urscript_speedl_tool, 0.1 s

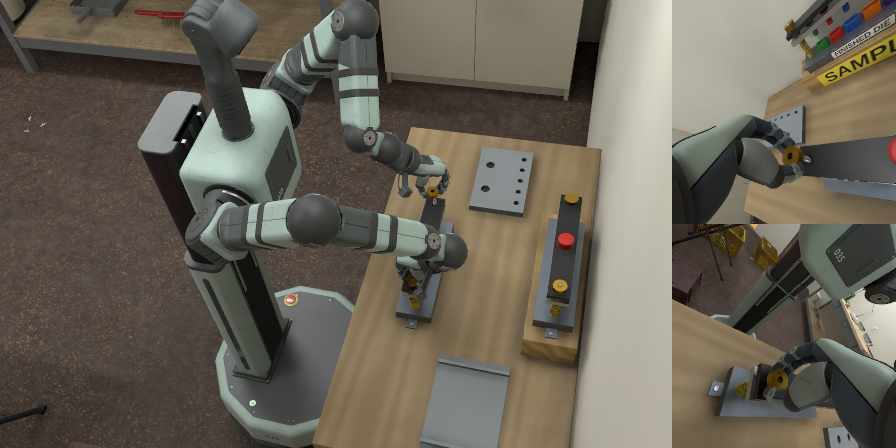R -4 1327 873, 2 100 0, -69 2 72, 21, tips 12 21 104, 20 55 105, 5 55 105, -8 35 50. L 56 1296 1087, 1 100 0, -93 0 -38, 22, tips 13 -21 104, 20 -55 105, 6 -56 105, -8 -35 50. Base. Camera 1461, -10 78 61, 99 13 0

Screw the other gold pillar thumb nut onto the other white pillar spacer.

speedl(in_tool([0.000, 0.000, 0.000, 0.00, 0.00, 0.00]), a=5) # right
rq_move(236) # right
set_thumb([-0.002, -0.018, 0.000]) # right
set_index([0.000, 0.000, 0.000]) # right
set_middle([0.000, 0.000, 0.000]) # right
set_ring([0.000, 0.000, 0.000]) # right
speedl(in_tool([0.000, 0.000, 0.000, 0.00, 0.00, 0.00]), a=5) # left
rq_move(234) # left
set_thumb([0.000, 0.000, 0.000]) # left
set_index([0.000, 0.000, 0.000]) # left
set_middle([0.000, 0.000, 0.000]) # left
set_ring([0.000, 0.000, 0.000]) # left
set_base([0.000, 0.000, 0.00])
